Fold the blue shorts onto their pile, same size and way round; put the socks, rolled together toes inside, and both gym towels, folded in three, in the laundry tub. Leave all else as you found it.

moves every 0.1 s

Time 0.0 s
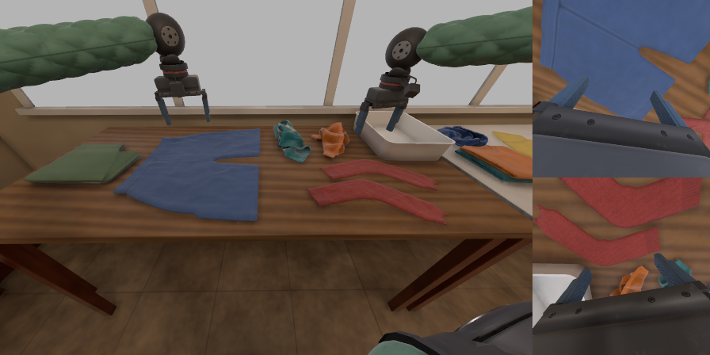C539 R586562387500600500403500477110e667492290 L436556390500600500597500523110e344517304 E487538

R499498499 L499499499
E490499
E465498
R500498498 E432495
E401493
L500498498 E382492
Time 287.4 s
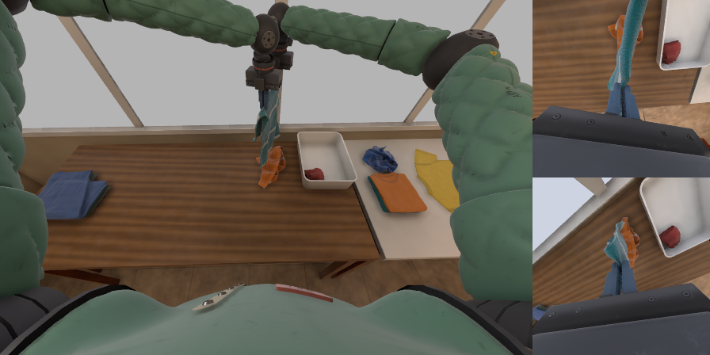C553 R509593442499600500596501471006e606539358 L498594401500600499596500472004e387503346 E500552

R513498509500487500500 L531498504500487500500
R513498508500487500500 L528498504501487500500e533504514
R513498507501488499500 L529498504501488500500e534503513
R514498507501490500500 L530498504500490500500e535505513
R515498507500491500500 L530499505500491500500e535508513
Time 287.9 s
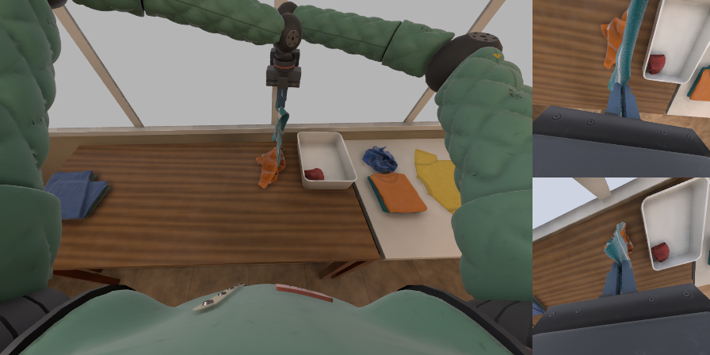C553 R516594447499600500600501492006e608540357 L514594405499600499600500492004e402501351 E500552

R516498507500491500500 L530499505500490500500e534509512
R513498504500492500500 L524498504500491499500e528509510
R509498502500494500500 L516498502500494499500
R503498500 L506498500
L500498499501499500500
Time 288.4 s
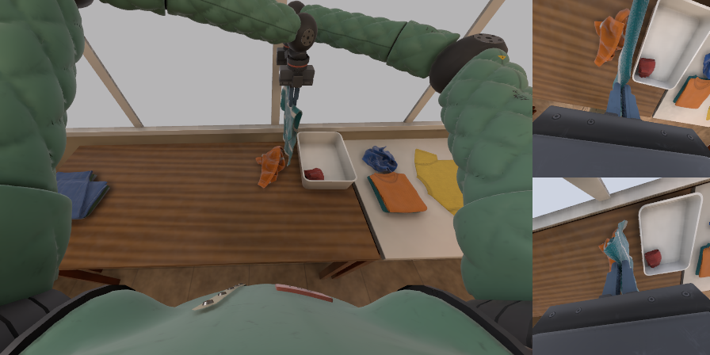C553 R521594449499600500600501503006e609540356 L523594407500600500600500502004e412501354 E500552

hold
hold
R500498499
hold
L499499499
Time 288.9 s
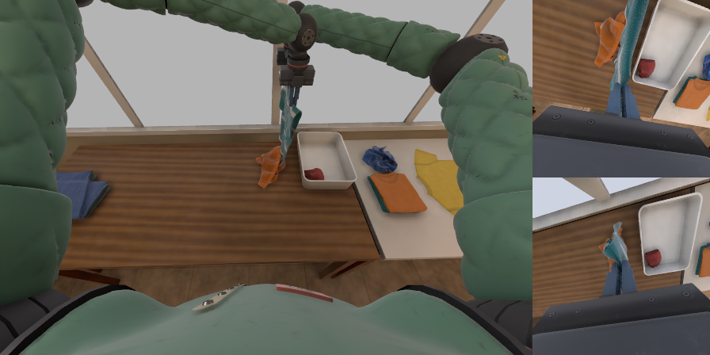C553 R522594449499600500600501503006e610541356 L523594407500600500600500503004e413501354 E500552

L498499498
L497499498
hold
hold
hold
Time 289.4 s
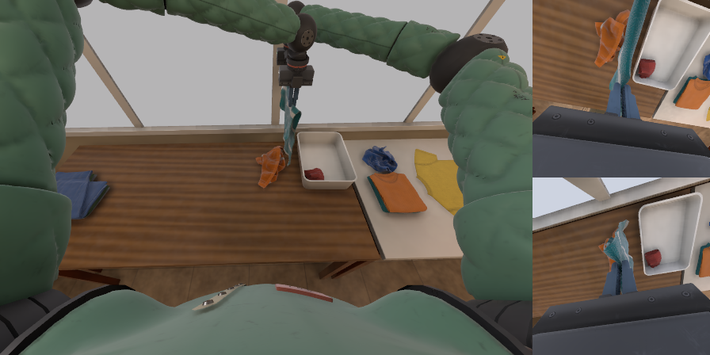C553 R522594449499600500600501503006e610540356 L522594407500600500600500503004e412501354 E500552

hold
hold
hold
hold
B500497500
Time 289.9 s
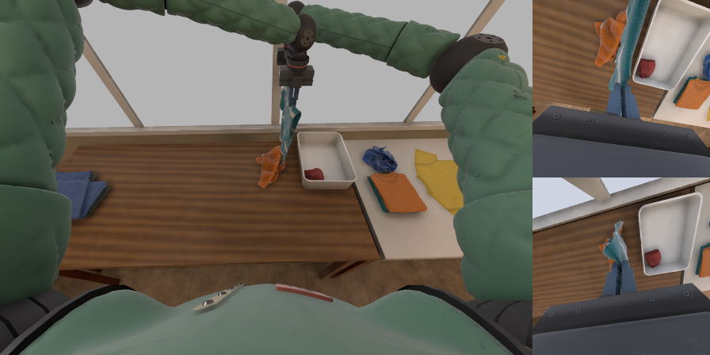C553 R522594449499600500600501503006e610540356 L522594407500600500600500503004e412501354 E500552

B501490500
B503479500
B505469500
B507461500
B507454500
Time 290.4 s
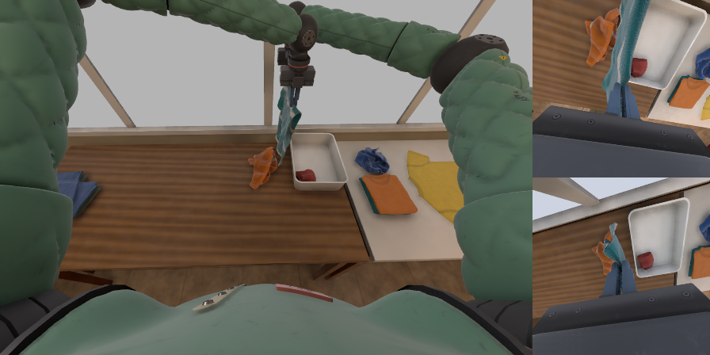C553 R523594449500600500600500503006e610541356 L524594407500600500600500503004e413501354 E500552

B507452500
B507454499
B507457499
B506464500
B504474500
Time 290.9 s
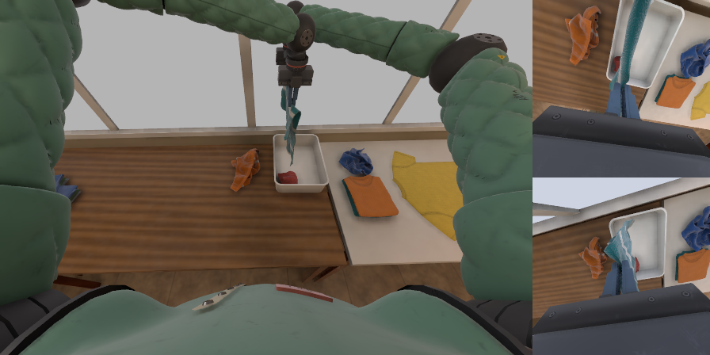C553 R520594449499600500600501503006e606540356 L521594407500600500600500503004e409501353 E500552

B502486499
hold
hold
hold
hold
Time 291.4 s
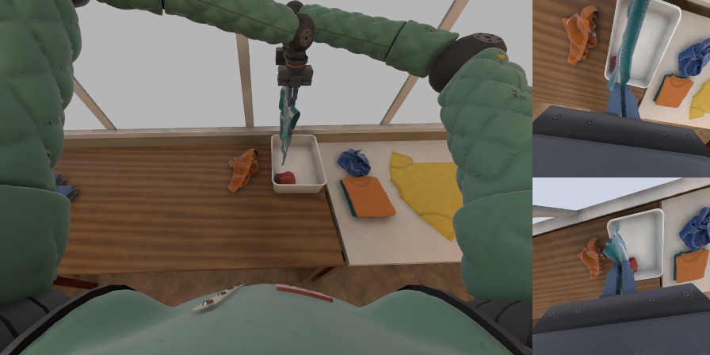C553 R521594449500600500600500503006e610540357 L522594407500600500600500503004e412501354 E500552

hold
hold
hold
hold
hold
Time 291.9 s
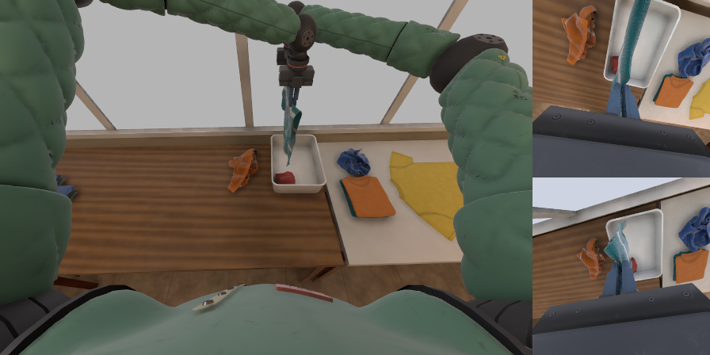C553 R521594449499600500600501503006e610541356 L522594407500600500600500503004e412501354 E500552

hold
R499498498
hold
hold
hold
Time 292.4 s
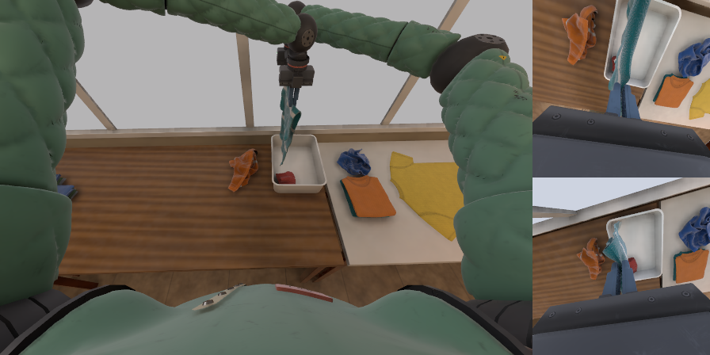C553 R522594449499600500600501503006e610541356 L523594407500600500600500503004e413501354 E500552

hold
hold
hold
hold
hold
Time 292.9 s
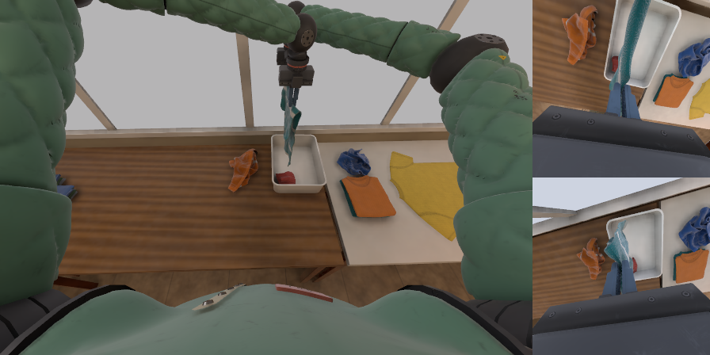C553 R522594449499600500600501503006e610541356 L522594407500600500600500503004e412501354 E500552

hold
hold
hold
hold
hold
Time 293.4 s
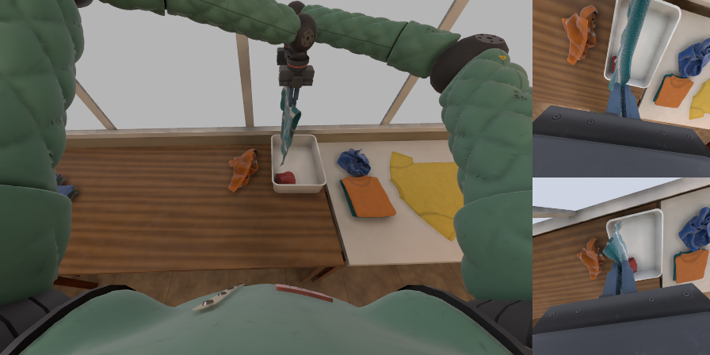C553 R522594449499600500600501503006e610541356 L522594407500600500600500503004e412501354 E500552

hold
hold
hold
hold
hold
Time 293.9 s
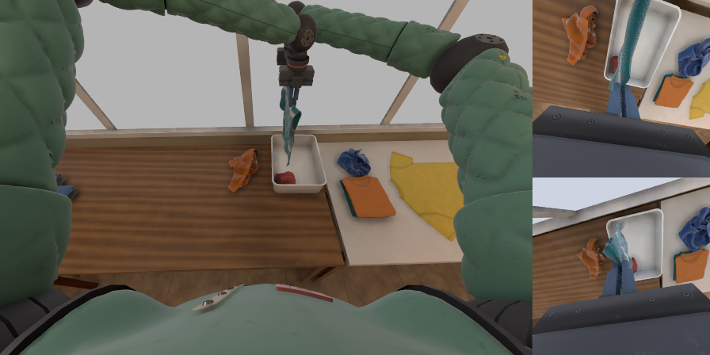C553 R522594449499600500600501503006e610541356 L522594407500600500600500503004e412501354 E500552

hold
hold
hold
hold
hold
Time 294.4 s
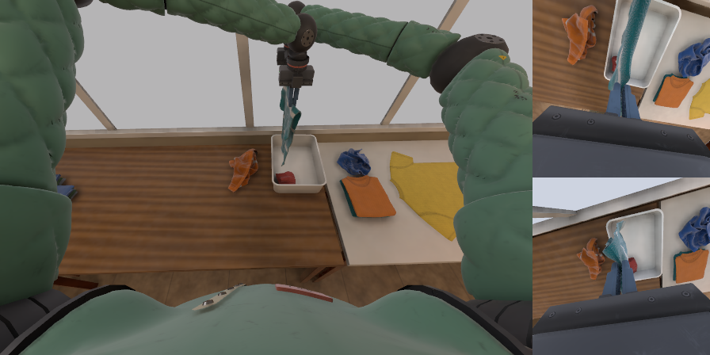C553 R522594449499600500600501503006e610541356 L522594407500600500600500503004e412501354 E500552

hold
hold
hold
hold
hold
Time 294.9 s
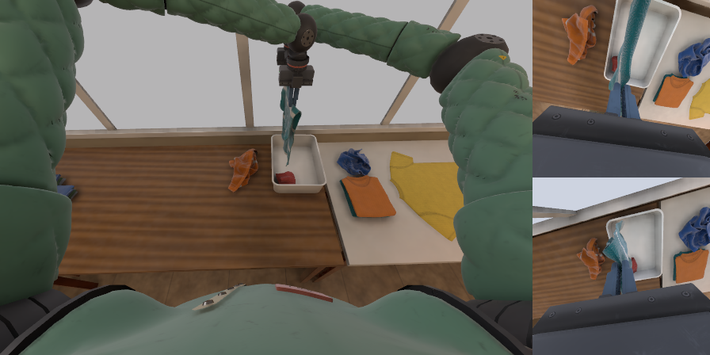C553 R522594449499600500600501503006e610541356 L522594407500600500600500503004e412501354 E500552

hold
hold
hold
hold
hold
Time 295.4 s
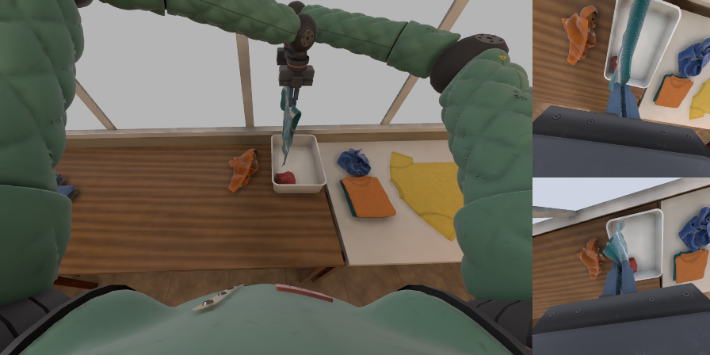C553 R522594449499600500600501503006e610541356 L522594407500600500600500503004e412501354 E500552

hold
hold
hold
hold
hold
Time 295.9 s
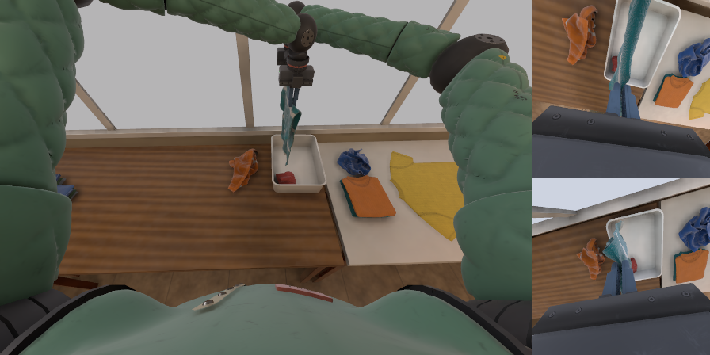C553 R522594449499600500600501503006e610541356 L522594407500600500600500503004e412501354 E500552

hold
hold
hold
hold
hold
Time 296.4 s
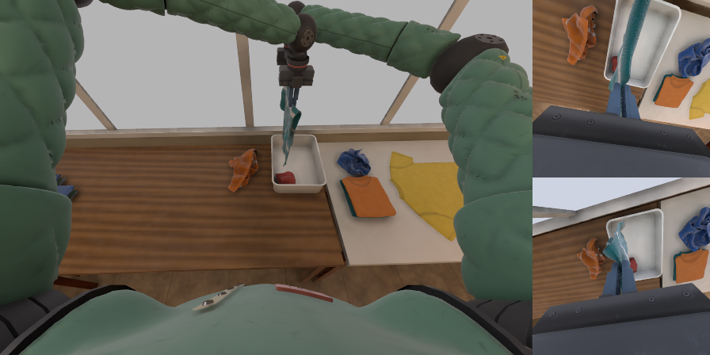C553 R522594449499600500600501503006e610541356 L522594407500600500600500503004e412501354 E500552

hold
hold
hold
hold
hold
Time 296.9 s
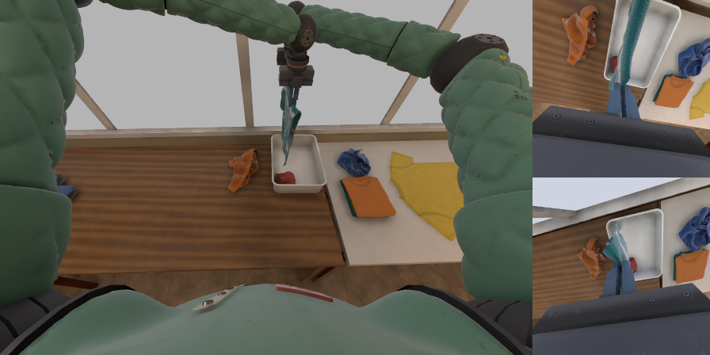C553 R522594449499600500600501503006e610541356 L522594407500600500600500503004e412501354 E500552

hold
hold
hold
hold
hold
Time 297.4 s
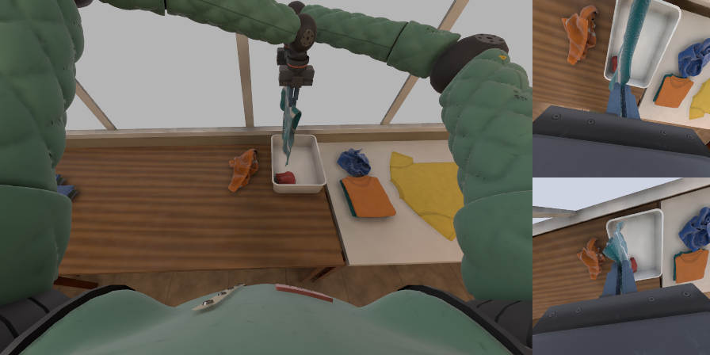C553 R522594449499600500600501503006e610541356 L522594407500600500600500503004e412501354 E500552

hold
hold
hold
hold
hold
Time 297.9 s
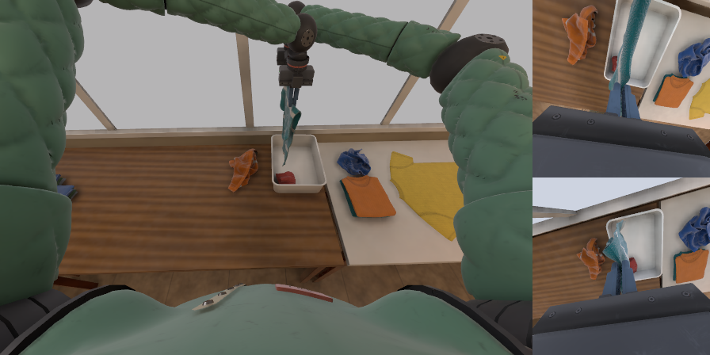C553 R522594449499600500600501503006e610541356 L522594407500600500600500503004e412501354 E500552

hold
hold
hold
hold
hold
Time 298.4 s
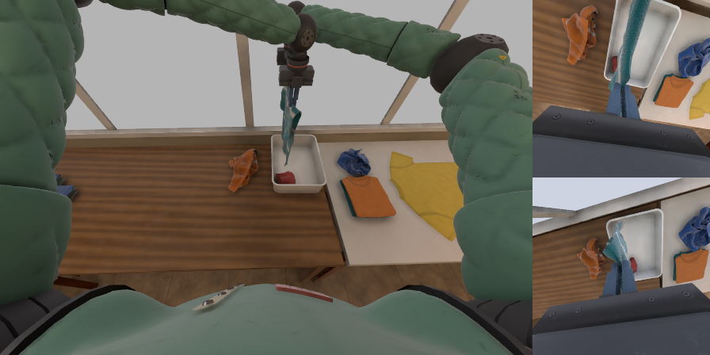C553 R522594449499600500600501503006e610541356 L522594407500600500600500503004e412501354 E500552

hold
hold
R498499498 L499499498
R498503497 L498503497
R497508497 L497508496
R497514496500501500500 L496514495
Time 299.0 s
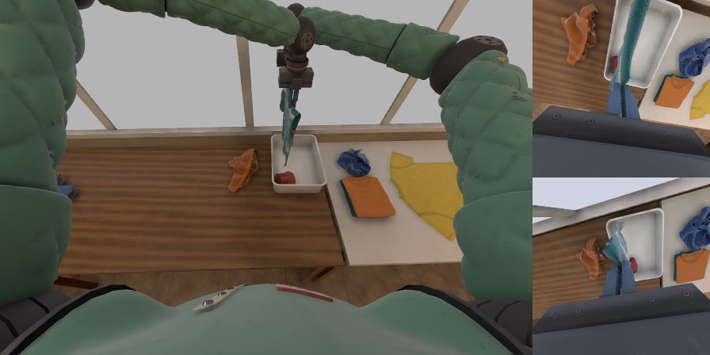C553 R522596448499600500600501503006e610542356 L522596406500600500600500503004e412502354 E500552

R496518495 L495518494500501500500
R497520494 L495520494
R497519495501501499500 L496520494500501499500e504517507
R498520496 L498520495
R498520496e491514504 L499519496
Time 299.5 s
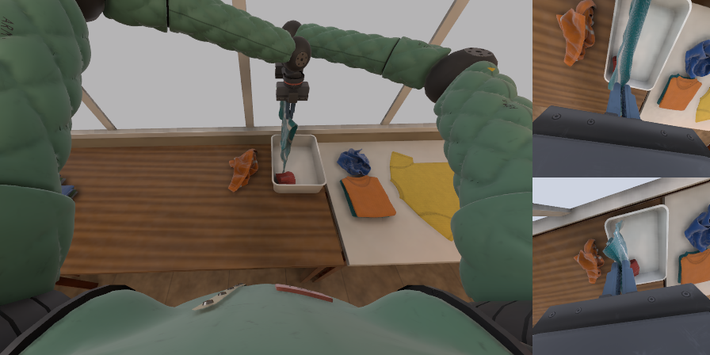C553 R521607446500600500600500501006e611547356 L521607404500600500600500501004e411507355 E500552

R500520498e491513504 L500520497500500500500
R502519499e491512504 L502520498
R505520499 L504520499
R507517500 L507517500
R510515499500500499500 L510515499500500498500e513517508
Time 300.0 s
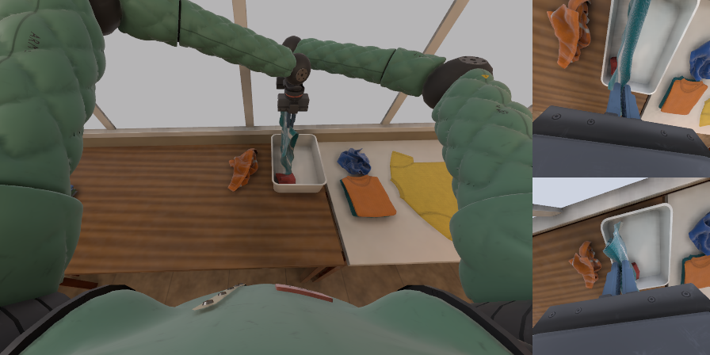C553 R523617446500600500600500501006e613551356 L523617404500600500600500501004e415513358 E500552

R514514498500500498500 L514514498e514519508
R516512499501500497500 L516512498500500498500e516520508
R517512499 L517513498500500498500e517523508
R516511499500500497500 L516512499501500497500e515521507
R515513499500500497500 L515512499501500496500e513523507
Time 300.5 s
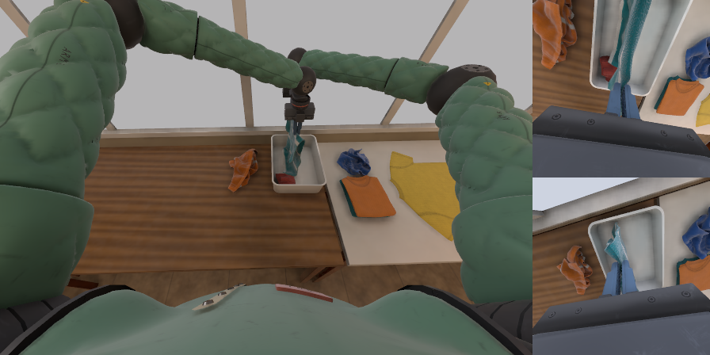C553 R531626446504600500600496501006e616554354 L531626404504600500600496500004e421519361 E500552

R514513500500500496500 L515513499500500496500e513522506
R515513500 L514514499500499497500
R515513499500500497500 L515513499500499497500
R516513499501500497500 L516513499500500497500
R515513499501500497500 L515513499500500497500
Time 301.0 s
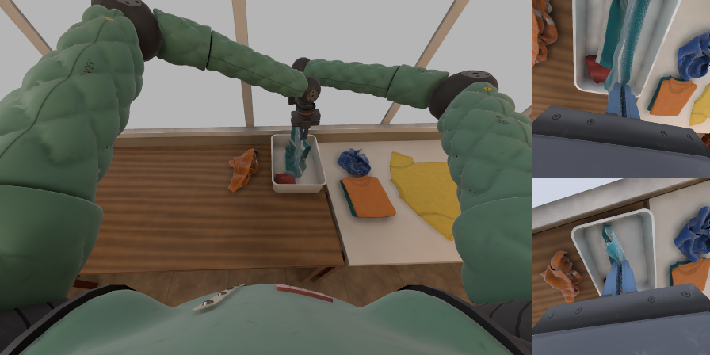C553 R540634447509600500600491501006e619557352 L540634405509600500600491501004e426526363 E500552

R515513499500500497500 L515513499501500497500
R514513499500500497500 L515513499501500497500
R515513500500500497500 L515514498500500497500
R516513500500500497500 L515513499500500496500e516524504
R516513499501500496500 L516513499500500496500e515523503
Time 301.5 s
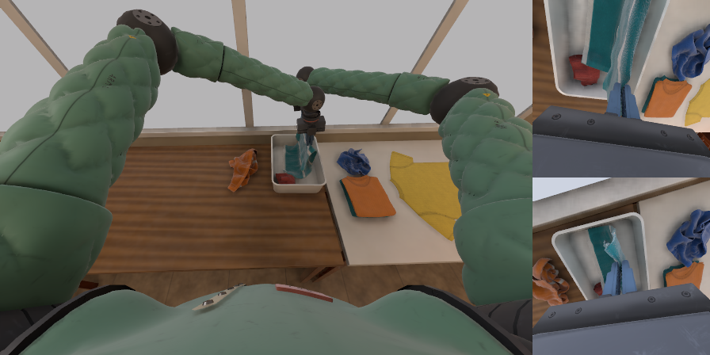C553 R548642447514599500599486501006e621560351 L548642405514599500599486501004e432533364 E500552

R516513499501500496500 L516513499500500496500e516524503
R516513499500500496500 L516513499500500496500
R516512500500501497500 L515512499501500496500
R515512499501500496500 L516513499501500496500
R515512499501500496500e491508505 L515512499500500496500
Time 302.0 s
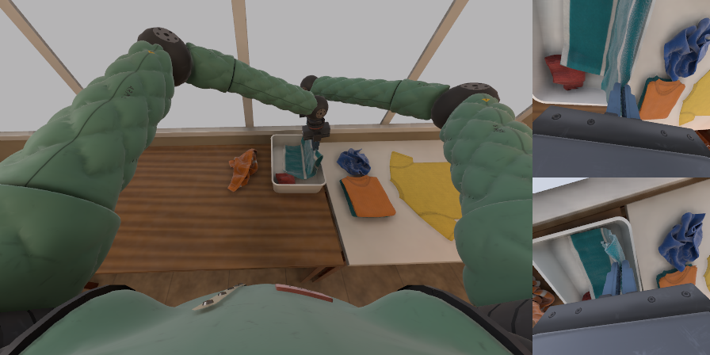C553 R557650447521598501598479500006e623562350 L557650405520598501598480500004e437541365 E500552

R514513499500500496500 L515513498500500496500
R514514500500500495500 L514514499501500495500
R514514500500500495500e488511505 L514514499501500495500e512527500
R513516499501500494500 L513516498500500494500e511529500
R511515499501500494500 L512515499500500494500e508528499
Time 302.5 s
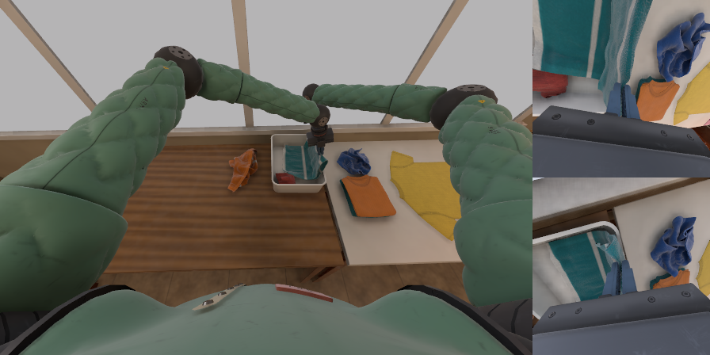C553 R565658448529596501596471500006e622564350 L565658405528596501596472500004e441550366 E500552

R507512499500500495500 L508512499500500494500
R505508499500500496500 L505508499500500495500
R502503499 L501504499
hold
hold
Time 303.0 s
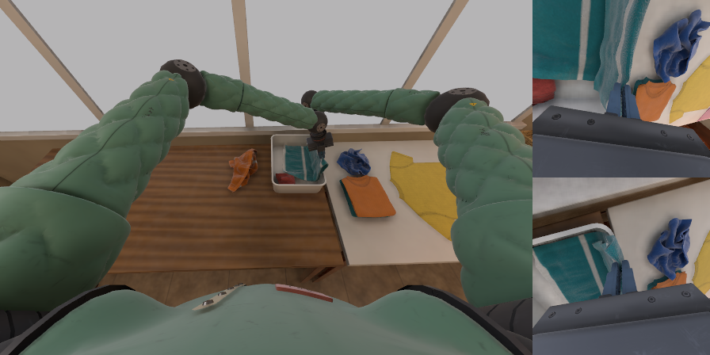C553 R568663448534594501594466500006e621566350 L568663406534594501594466500004e441556365 E500552

hold
hold
R498498499500500499500 L499497498
hold
hold
